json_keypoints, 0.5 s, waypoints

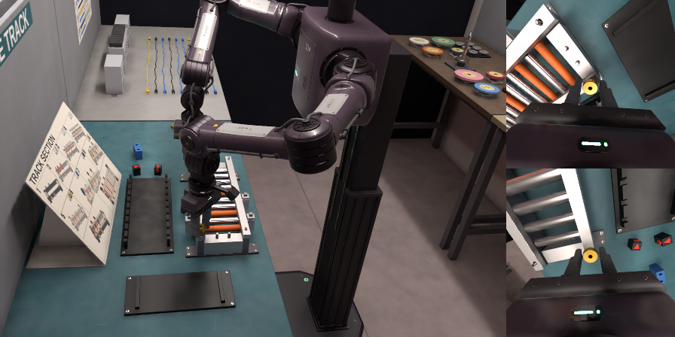R 439 -88 88, 0 0 -100, 99 -14 0, 33. L 438 272 87, 0 0 -100, 66 75 0, 33. Base. Camera 533 1241 898, -19 -82 -53, -98 17 8
{"right": {"points": [439.5, -88.3, 207.9, 413.2, -84.7, 87.9, 465.2, -92.2, 87.8]}, "left": {"points": [438.7, 272.1, 207.3, 455.8, 292.3, 87.3, 420.6, 252.1, 87.4]}, "base": [0.0, 0.0, 0.000]}

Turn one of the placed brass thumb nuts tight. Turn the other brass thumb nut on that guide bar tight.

{"right": {"points": [439.4, -88.9, 207.5, 424.0, -100.5, 87.5, 454.5, -77.0, 87.5]}, "left": {"points": [438.2, 271.7, 206.9, 436.0, 291.2, 87.0, 439.6, 252.9, 86.8]}}
